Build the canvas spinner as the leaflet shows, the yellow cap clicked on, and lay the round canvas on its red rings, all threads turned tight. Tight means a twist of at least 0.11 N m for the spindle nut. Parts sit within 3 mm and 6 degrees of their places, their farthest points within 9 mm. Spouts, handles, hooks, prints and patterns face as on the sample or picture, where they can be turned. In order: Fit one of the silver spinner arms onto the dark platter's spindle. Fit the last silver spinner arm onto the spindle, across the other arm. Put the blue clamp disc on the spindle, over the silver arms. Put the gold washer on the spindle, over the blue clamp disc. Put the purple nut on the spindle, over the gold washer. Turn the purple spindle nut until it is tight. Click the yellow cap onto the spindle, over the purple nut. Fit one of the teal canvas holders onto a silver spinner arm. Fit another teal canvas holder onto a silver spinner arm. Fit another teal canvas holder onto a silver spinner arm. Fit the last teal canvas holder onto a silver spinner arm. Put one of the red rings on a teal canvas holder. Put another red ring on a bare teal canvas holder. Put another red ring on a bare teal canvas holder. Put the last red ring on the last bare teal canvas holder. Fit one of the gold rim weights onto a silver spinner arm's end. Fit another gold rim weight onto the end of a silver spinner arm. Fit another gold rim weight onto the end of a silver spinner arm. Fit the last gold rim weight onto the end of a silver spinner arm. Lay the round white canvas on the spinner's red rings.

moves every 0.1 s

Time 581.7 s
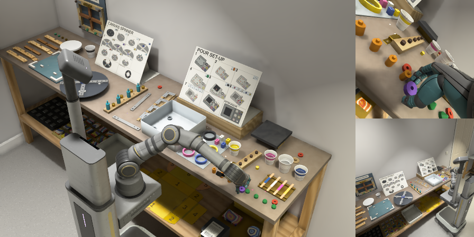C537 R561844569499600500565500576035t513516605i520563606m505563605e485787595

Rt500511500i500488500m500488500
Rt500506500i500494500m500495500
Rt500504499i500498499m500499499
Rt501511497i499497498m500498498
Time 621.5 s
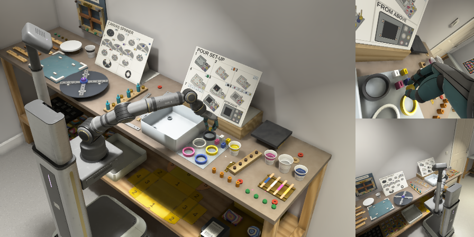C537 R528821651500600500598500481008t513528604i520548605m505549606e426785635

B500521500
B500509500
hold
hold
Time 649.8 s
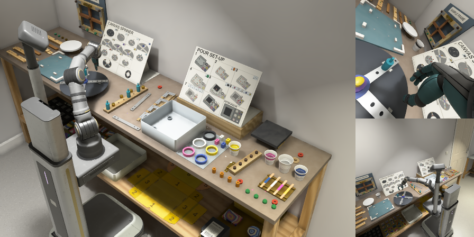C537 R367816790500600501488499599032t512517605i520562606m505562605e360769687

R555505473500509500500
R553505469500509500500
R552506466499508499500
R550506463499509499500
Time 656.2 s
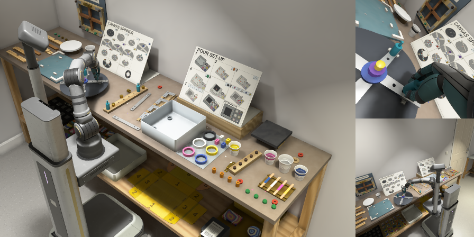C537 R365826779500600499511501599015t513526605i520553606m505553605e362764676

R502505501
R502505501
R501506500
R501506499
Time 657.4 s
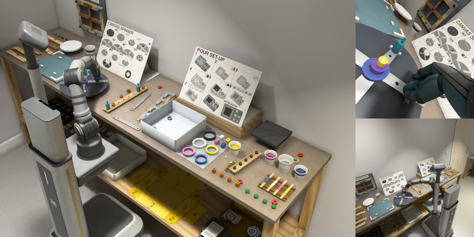C537 R365829779500600500511500599017t512524605i520554606m505554606e362764677

Rt500499500i500501500m500501500
Rt500499500i500502500m500502500
Rt500498499i500502499m500502499
Rt500498500i500503500m500503500
Rt500495500i500505500m500505500
Ri500504500m500504500
hold
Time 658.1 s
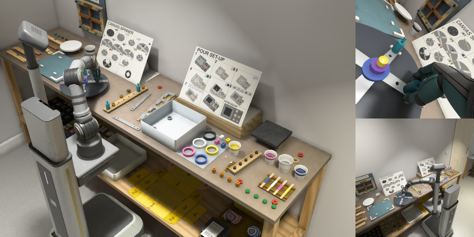C537 R365829779500600500511500599027t512520605i520559606m505559605e362764677

hold
hold
Rt501500500i500499500
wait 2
R501486500
R503472499t500498500i500503500m500502500
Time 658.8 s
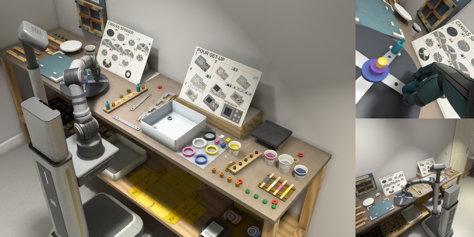C537 R365827780500600500511500599029t513519605i520559606m505560605e362764676

R513463497500498501500
R526465494500495501500
R542477491500492500500
R553491488500489500500
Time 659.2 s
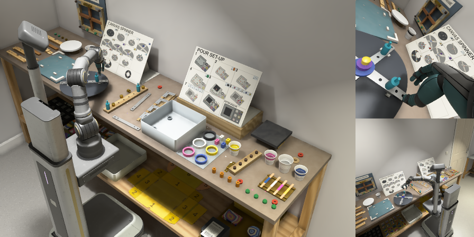C537 R375816777500600500504500600033t513517605i520562606m505562605e367762674

R559501487499488500500
R560506487500488500500
R560507487500488500500
R560508486500488500500
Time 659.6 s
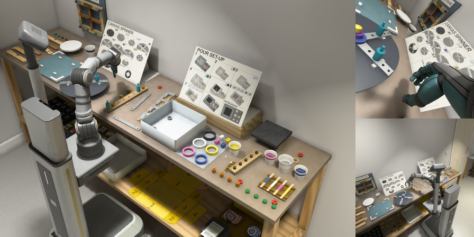C537 R397818773499600500489500599033t513517605i520562606m505562605e372762675

R560507487500487500500
R560508487500487500500e515510525
R558509487500488499500e517513527
R554510488500489499500
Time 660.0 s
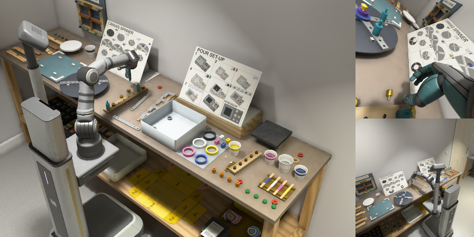C537 R419821768500600500474500597033t513517605i520562606m505562605e378766683

R542510490500492500500
R529509493500494500500
R515506496
hold
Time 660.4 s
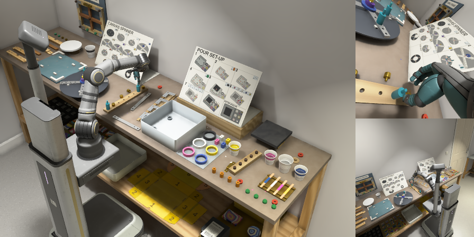C537 R428824766500600500467500594033t513517605i520562606m505562605e384770689

hold
hold
hold
R500510501
R500521501
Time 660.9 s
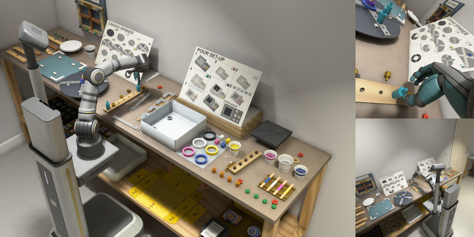C537 R429826766500600500467500594033t513517605i520562606m505562605e384770689

R500530501
R501531500
R501526499
R500519499
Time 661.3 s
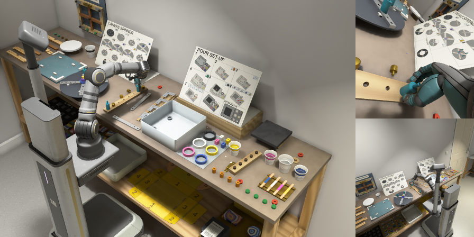C537 R429837767500600500467500594033t513517605i520562606m505562605e385771691

R500510499
hold
hold
Rt500504500i500496500m500498500
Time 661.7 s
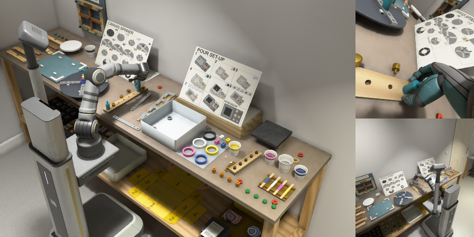C537 R428839766500600500467500594033t513517605i520562606m505562605e385771691

Rt500506500i500494500m500495500
Rt500506500i500494500
Rt500505500i500493500m500495500
Rt500505500i500493500m500495500
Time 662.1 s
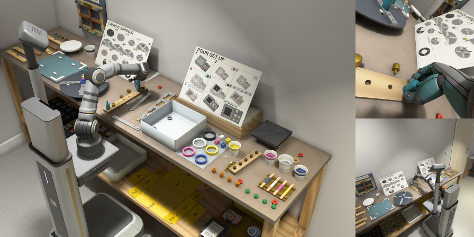C537 R428838766500600500467500594020t513523605i520555606m505557605e385771691

Rt500504500i500493500m500495500
Rt500500499i500499499m500495500
R501500500t500503499i499496499m501500500
Rt501509498i499494498m500499499
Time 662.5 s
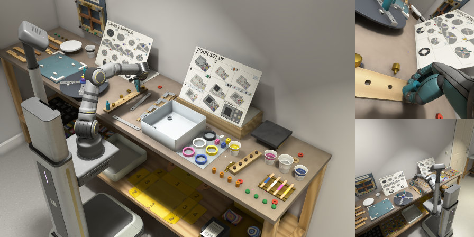C537 R429838766500600500467500594017t513523605i521552606m505553605e385772691

Rt501514496i499492498m500497498
Rt501513497
hold
Rm500496498
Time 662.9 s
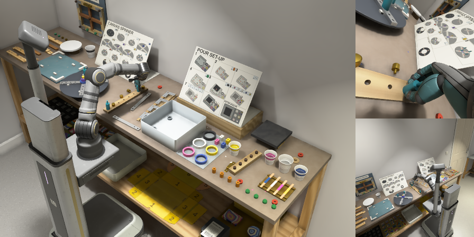C537 R429839767500600500467500594015t512525605i521552606m505553605e385772691

hold
hold
R498485499
R494470497
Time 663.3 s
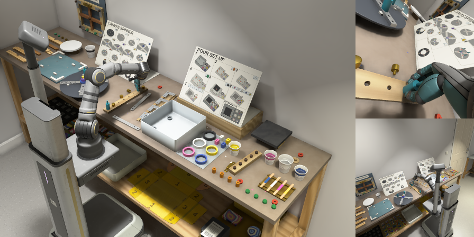C537 R428836766500600500467500594015t512525605i521552606m505553605e385771691

R478462491
R462467484500499500500
R448477479
R442487477500498500500t503513496i498492497m500495498
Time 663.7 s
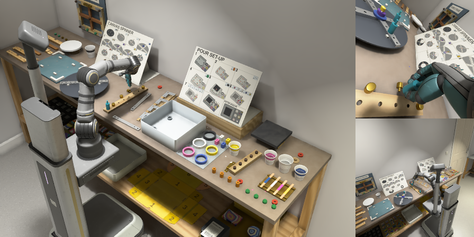C537 R414825761500600500467500594015t512525605i521552606m505553605e379764679

R439494478t503514496i497491497
R438497480t503515495m500494498
R437498485500499501500
R437498490500498501500
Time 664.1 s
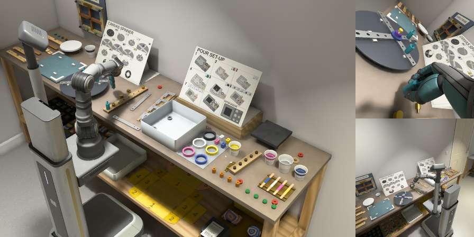C537 R394824754500600500465500594015t513525605i520552606m505553605e377760660

R436498496
R436498502499498500500
R436498509
R437498514
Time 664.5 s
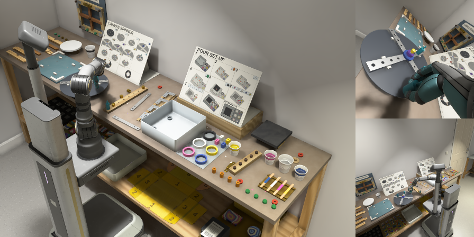C537 R367823755501600500463500593015t513525604i520552606m505553605e376759654

R439498520500499501500
R441498525
R443498531500498501500
R445499534
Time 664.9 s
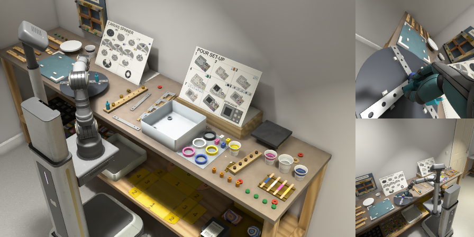C537 R347823762500600499462501593015t513525604i520552606m505553605e372760664

R447500535
R451501533501499500500e476512536
R461503527
R473504519501499500500
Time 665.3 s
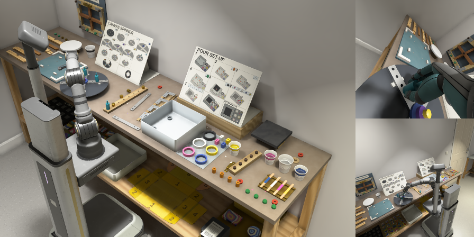C537 R327823775501600499461501592015t513525604i520552606m505553605e364764677

R487503510
hold
hold
hold
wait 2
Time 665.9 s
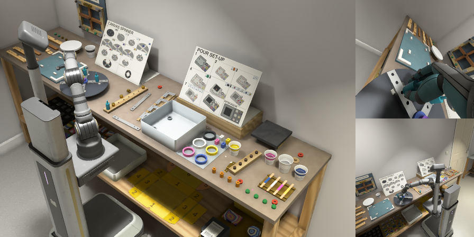C537 R325824777500600500460500592015t513525604i520552606m505553605e362765680

R502499500
hold
R502499500
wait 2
R501503499
R501506498
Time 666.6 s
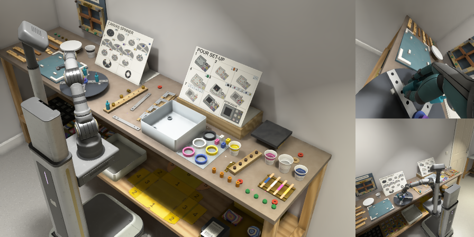C537 R325825777500600500460500592015t513525604i520552606m505553605e362765680

R501507499500500501500
R502505501
R502505501
R501506500t501515496i499491497
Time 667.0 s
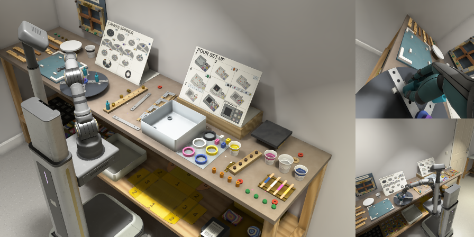C537 R325827777500600500460500592015t513525604i520552606m505553605e362765680

R501506499
R501506499
hold
hold
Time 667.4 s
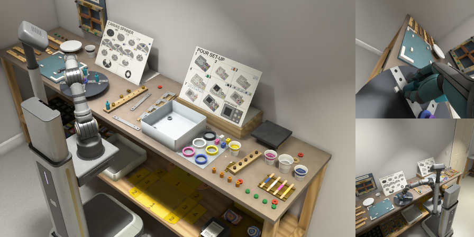C537 R325829777500600500460500592016t513524605i521552606m506553605e362766680

hold
Rt501508498i499496499m500497499
Rt501500500i500499500m500499500
Rt500499500i500501500m500501500
Rt500499500i500502500m500502500
R501500500t500498500i500502500m500503500
Rt500498500i500503500m500503500
Rt500495499i499507499m500506500
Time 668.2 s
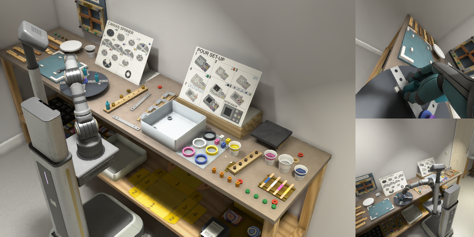C537 R325829777500600500460500592022t513521605i521555606m506557605e362766681

Rt500497499i499505499m500503500
Rt500498500m500502500
hold
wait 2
R501489500
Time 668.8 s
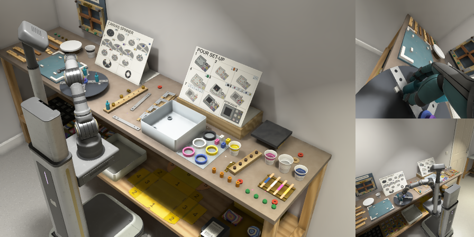C537 R325829777500600500460500592028t512519605i520560605m506560605e362766681

R501478500
R501467499
R501463499
R501468500
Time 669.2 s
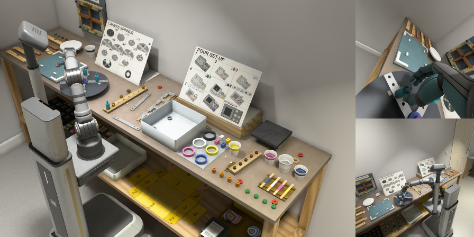C537 R325819777499600500460500592028t512519605i520560605m506560605e362765679

R501476500
R502487500
hold
hold
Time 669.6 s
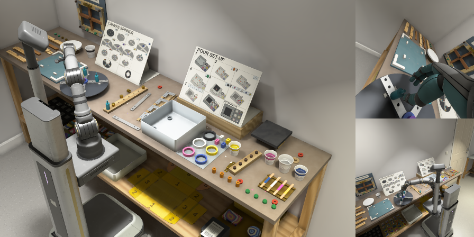C537 R325813777500600500460500592028t512519605i520560605m506560605e362765679

hold
B500499500
B503493500
R501499499 B507481500
B512466500
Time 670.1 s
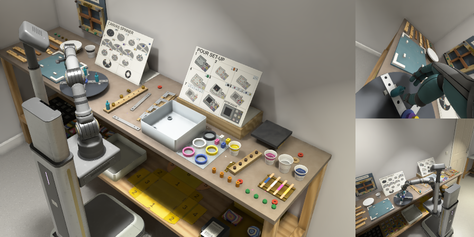C537 R327813776500600500460500592028t512519605i520560605m506560605e366765678

B516454500
B519447500
B520444501
B520444501
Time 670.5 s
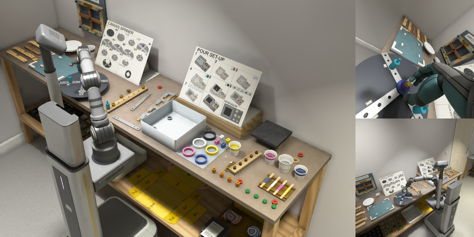C537 R347813768499600500460500592028t512519605i520560605m506560605e387765669

B518448500
B515456500
B512467500
B507480500
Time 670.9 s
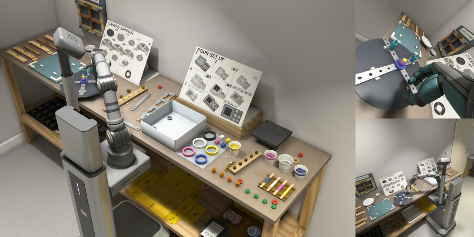C537 R369813760499600500460500592028t512519605i520560605m506560605e406765662

hold
hold
hold
hold
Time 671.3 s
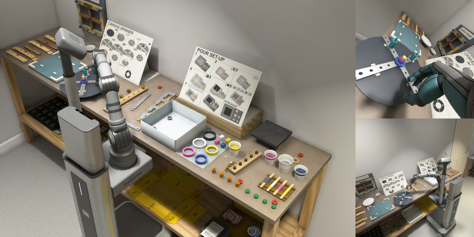C537 R370813759500600500460500592028t512519605i520560605m506560605e408765661

hold
R506502490500496500500t500498500i500502500m500503500
R511504479500491500500
R517506468500485500500m500502500
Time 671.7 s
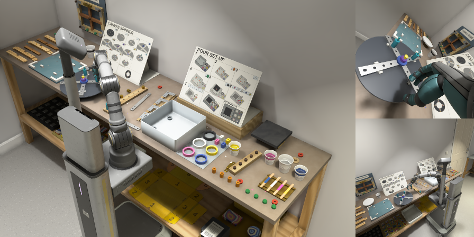C537 R372814756500600500456500590031t512518605i520561605m506562605e409764659

R520508462500482500500
R521509459500480500500
R522509457500480500500
R522509457500480500500
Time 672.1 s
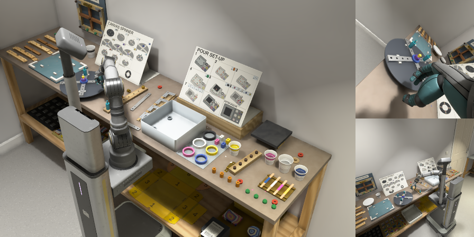C537 R379817742500600501436499577032t512517605i520562605m506562605e416760647

R522510457499480500500
R521511459499480500500
R520511462499482500500
R516511470499486500500
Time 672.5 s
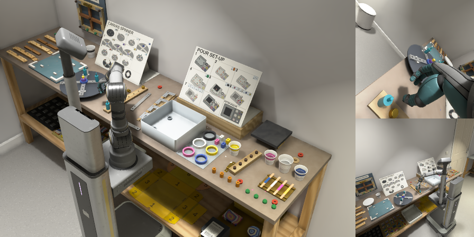C537 R386821728500600501421499561032t512517605i520562605m506562605e420759637

R511510479499490500500
R506506489499494500500
hold
hold
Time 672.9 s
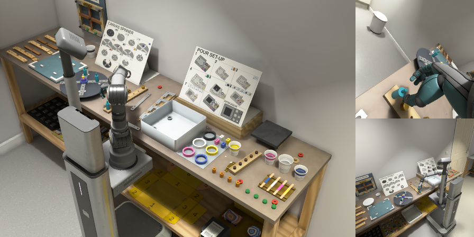C537 R389824721500600500414500551032t512517605i520562605m506562605e421760634

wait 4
R500500500
hold
hold
hold
R501510501
R501521501501500499500
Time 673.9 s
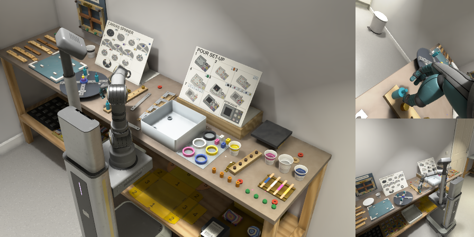C537 R389825721500600500414500551032t512517605i520562605m506562605e421760635

R501530501
R501531500
R501527500
R501520500
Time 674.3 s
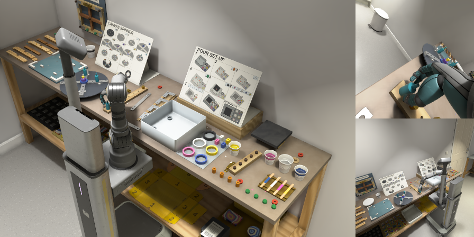C537 R389836721501600500414500551032t512517605i520562605m506562605e420759638

R501510500
hold
hold
R501500500t500504500i500498500m500497500
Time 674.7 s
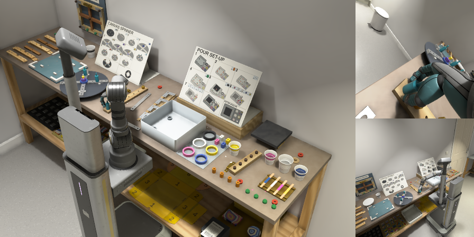C537 R389839721501600501414500551032t512517605i520562605m506562605e420759639

Rt500506500i500496500m500495500
Rt500506500i500496500
Rt500505500i500496500m500495500
Rt500505500i500496500m500495500
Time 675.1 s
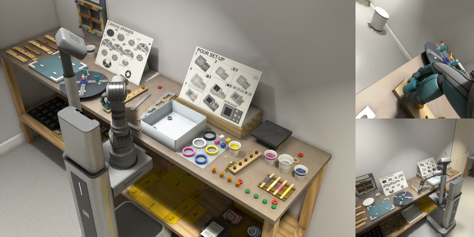C537 R389839721501600501414500551020t512524605i520557605m506556605e420759639

Rt500504500i500496500m500495500
Rt500500499i500496500m499500500
Rt500503499i499500500m500499499
Rt501509497i499498499m500497498
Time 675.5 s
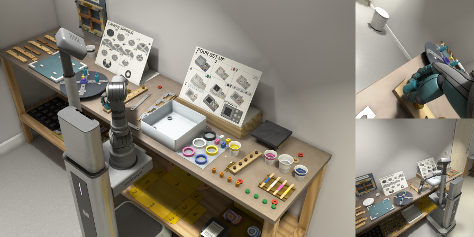C537 R389839721501600501414500551018t512524604i520555605m505555605e420759639

Rt501512497i499497499m500495498
Ri499496499
Rt501509498
Ri499495499
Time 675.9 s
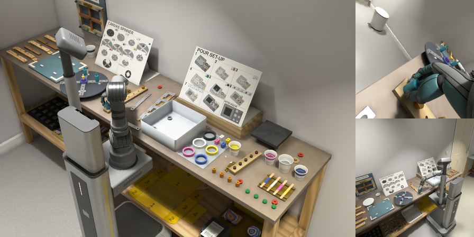C537 R389839721501600501414500551016t513526604i520555605m505554605e420759639

hold
hold
R500486501
R497473503
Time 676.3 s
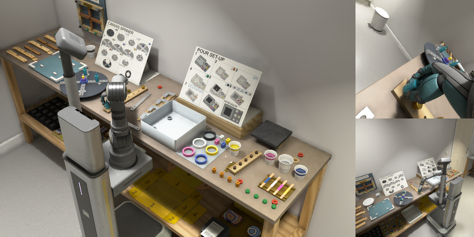C537 R389836722501600500414500551016t513526604i520555605m505554605e420759639

R487465513500501501500
R475467523500502500500
R465475533500503500500
R459484537500503500500
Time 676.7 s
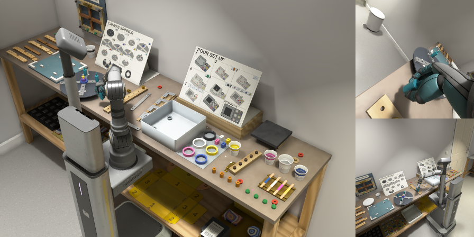C537 R379825730501600500415501553016t513526604i520555605m505554605e418760642

R457491539500503501500t500511497m500495499
R456495539500503501500t501513496i500494498m500494498
R456497540501503501500
R456498539501503501500i499494498e475516539
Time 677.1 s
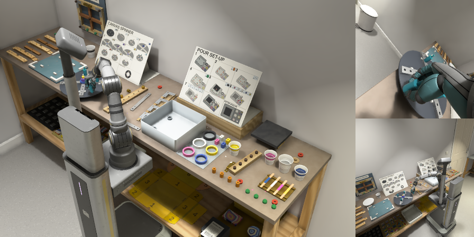C537 R363823744501600500417501556015t512527604i521554605m506554605e411763657

R458499538501504500500
R461500535
R470502528501503500500
R480504520
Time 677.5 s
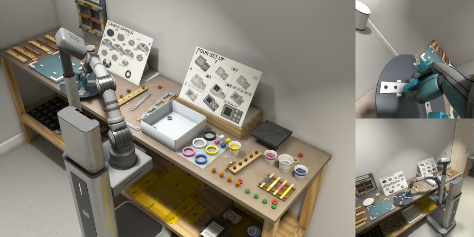C537 R350823755501600500419501559015t512527604i520555605m506554605e402770670

R490503510
hold
hold
R501500500500500501500
